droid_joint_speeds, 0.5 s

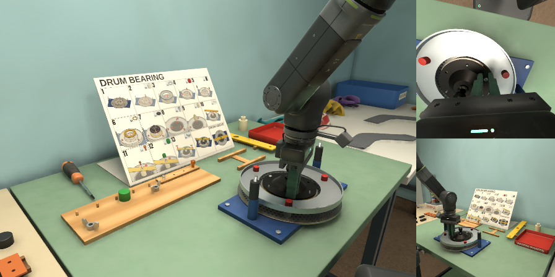R joints 39 29 113 0 37 -25, 285 -271 903, 0 0 -100, 25 97 0, 12. Torso joints 464. Base. Camera 320 348 1239, 24 -91 -34, -96 -27 2

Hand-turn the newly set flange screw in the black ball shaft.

[0.00, 0.00, 0.00, 0.01, 0.01, 0.42, 1.00, 0.000, 0.000, 0.000, 0.000]
